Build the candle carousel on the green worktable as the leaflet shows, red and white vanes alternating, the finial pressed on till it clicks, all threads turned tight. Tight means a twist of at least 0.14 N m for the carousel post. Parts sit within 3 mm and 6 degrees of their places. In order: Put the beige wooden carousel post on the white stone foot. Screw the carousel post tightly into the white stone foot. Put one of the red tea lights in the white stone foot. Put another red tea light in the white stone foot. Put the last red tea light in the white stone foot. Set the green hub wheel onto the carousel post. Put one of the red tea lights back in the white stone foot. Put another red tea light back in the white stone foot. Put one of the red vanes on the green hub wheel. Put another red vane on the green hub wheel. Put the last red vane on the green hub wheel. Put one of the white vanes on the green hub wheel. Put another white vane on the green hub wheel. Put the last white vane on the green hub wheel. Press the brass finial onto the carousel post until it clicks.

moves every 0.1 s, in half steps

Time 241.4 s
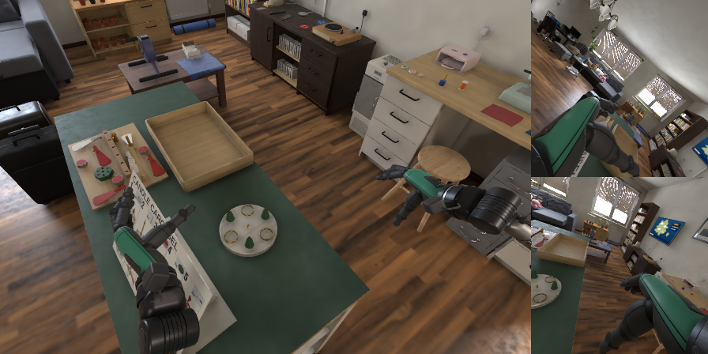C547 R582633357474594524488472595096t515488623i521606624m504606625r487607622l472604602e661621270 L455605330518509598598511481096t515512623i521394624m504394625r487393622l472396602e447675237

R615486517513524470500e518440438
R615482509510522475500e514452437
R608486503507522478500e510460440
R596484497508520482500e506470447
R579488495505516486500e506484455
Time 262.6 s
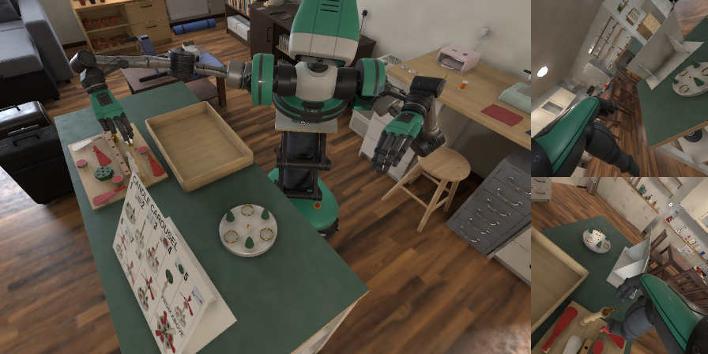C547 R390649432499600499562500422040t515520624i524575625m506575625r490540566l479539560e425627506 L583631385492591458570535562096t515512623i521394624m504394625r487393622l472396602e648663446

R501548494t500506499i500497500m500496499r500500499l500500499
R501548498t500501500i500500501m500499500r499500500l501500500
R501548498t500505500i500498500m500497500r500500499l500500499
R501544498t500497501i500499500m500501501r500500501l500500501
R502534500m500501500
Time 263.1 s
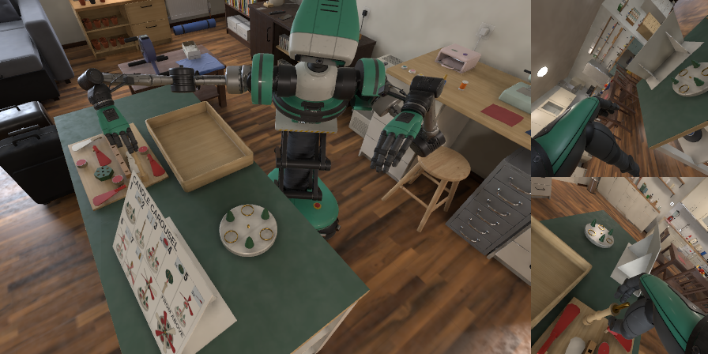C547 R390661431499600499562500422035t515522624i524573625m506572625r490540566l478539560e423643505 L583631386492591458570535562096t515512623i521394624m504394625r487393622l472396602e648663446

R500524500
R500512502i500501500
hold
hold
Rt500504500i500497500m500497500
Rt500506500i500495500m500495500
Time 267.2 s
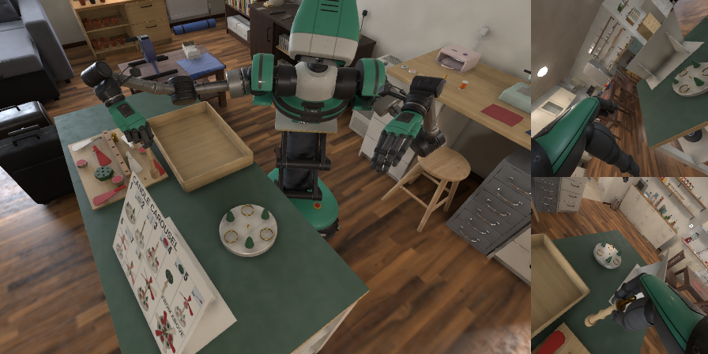C547 R411648420499600499580500441006t514537624i525559626m506556625r490543556l478542551e426646491 L583631386492591458570535562096t515512623i521394624m504394625r487393622l472396602e648662446

R597476452500464500500t502507498m500499499r500500501l501500501e513488454
R599478451500464500500e515482453
R599480451500464498500e520484448
R599482451500464498500e525484442
R599486451500464500500e530484439
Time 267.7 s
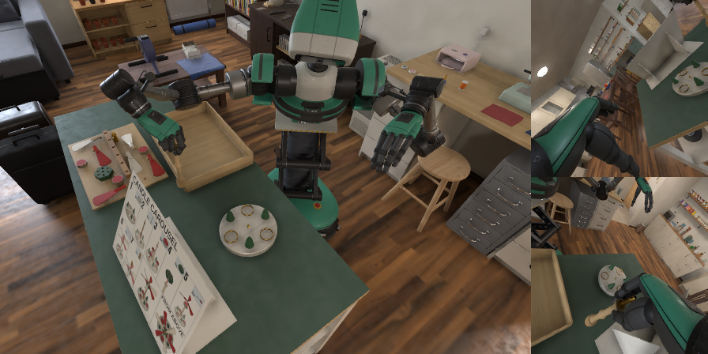C547 R438643407499600499596501471006t514537624i525559626m506556624r490543557l479542552e431642477 L583631386492591458570535562096t515512623i521394624m504394625r487393622l472396602e648663446

R599488451500464500500e535482440
R601488451500464500500e539472441
R601488451500466500500e546470442
R599488451500466498500e553468440
R597494452500464498500e560464442
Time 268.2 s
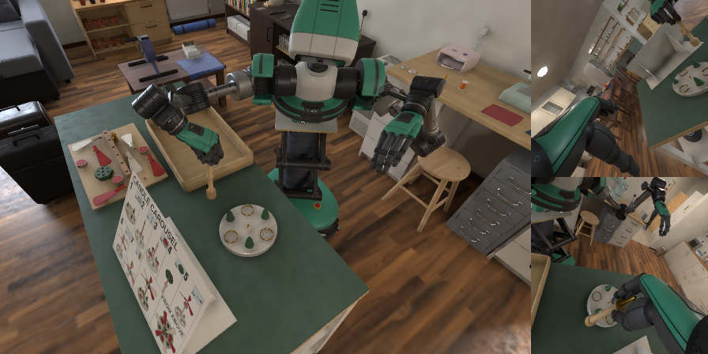C547 R465641393500600499600500505006t514537624i525559626m506556624r490543557l479542552e443634460 L583631386492591458570535562096t515512623i521394624m504394625r487393622l472396602e648663446

R595502452498464500500e565466445
R594514455498468500500e568478449
R587526458500470500500e571486452
R573540464500474500500e564496458
R558546469498478500500
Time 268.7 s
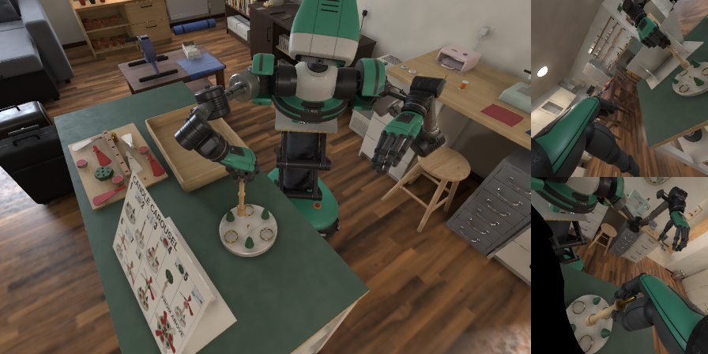C547 R488648381500600499594500533006t514537624i525559626m506556624r490543557l479542552e462629446 L583631385492591458570535562096t515512623i521394624m504394625r487393622l472396602e648663446

R542542479498484500500
R528534487500490500500 L499498502
R513522495
R506512499i498492497m501499500
hold
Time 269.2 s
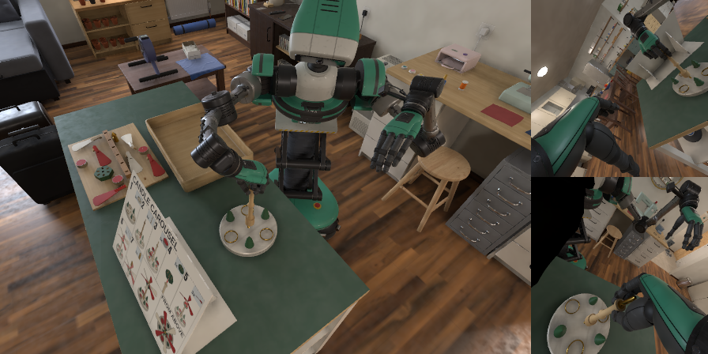C547 R494655378500600499592501539006t514536624i524558626m506556625r490543557l479542552e467631443 L583631386492591458570535562096t515512623i521394624m504394625r487393622l472396602e648663446

hold
hold
hold
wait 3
R500498502500504500500
R500498502500510500500
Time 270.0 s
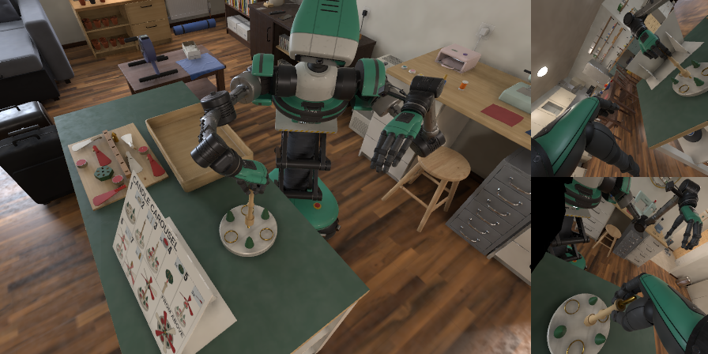C547 R494655379500600499593501537006t514536624i524558626m507556625r490543557l479542552e466632443 L583631386492591458570535562096t515512623i521394624m504394625r487393622l472396602e648663446

R498498500500518498500
R498500499500526498500
R500500498500530500500
R500500500498534500500
R500498500498532500500
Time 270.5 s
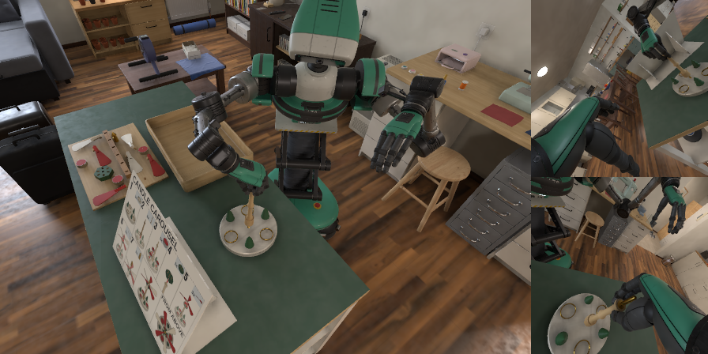C547 R493655378499600499599501511006t514536624i524558626m507556625r490543557l479542552e458635447 L583631386492591458570535562096t515512623i521394624m504394625r487393622l472396602e648663446

R498498500500528500500
R500500500500522498500e477498514
R500500500500514498500
hold
R500498500500502500500
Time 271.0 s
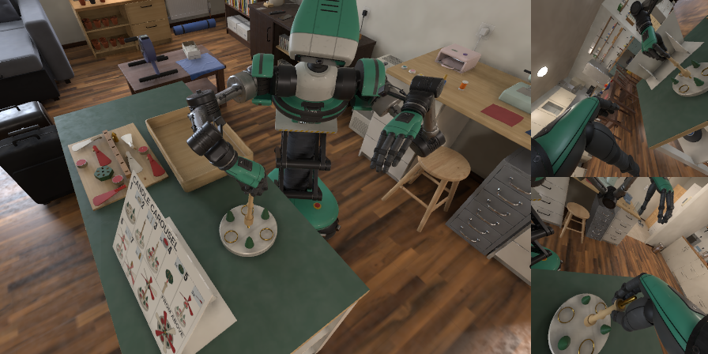C547 R493655378500600499600500497006t514536624i524558626m507556625r490543557l479542552e453635451 L583631386492591458570535562096t515512623i521394624m504394625r487393622l472396602e648663446

hold
hold
R500500500
R500502500
R500506500
R498508500
